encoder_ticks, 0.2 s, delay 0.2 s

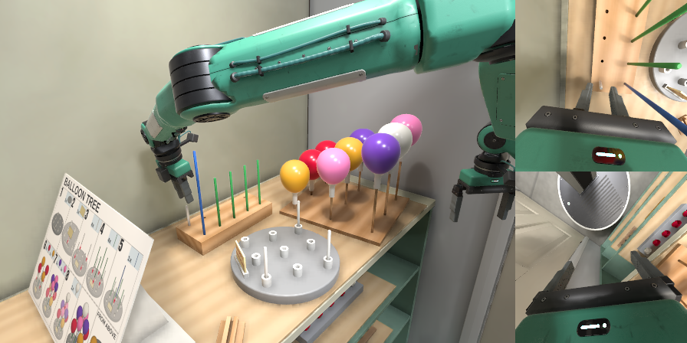R joints -36 -5 -28 136 -21 -104 46, 202 -99 121, 0 0 -100, 50 87 0, 110. L joints 73 48 -98 50 -73 64 -82, 693 497 150, 4 -21 -98, -98 -19 0, 33. Torso joints 888. Base. Camera -136 722 569, 80 -45 -39, -51 -86 -5
1640,1990,1728,3598,1814,862,2567,110,2876,2589,933,2617,1222,2778,1115,33,888,0,0,2048

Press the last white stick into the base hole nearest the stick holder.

1641,1990,1728,3598,1814,862,2567,110,2869,2585,934,2610,1223,2773,1111,33,888,0,0,2048
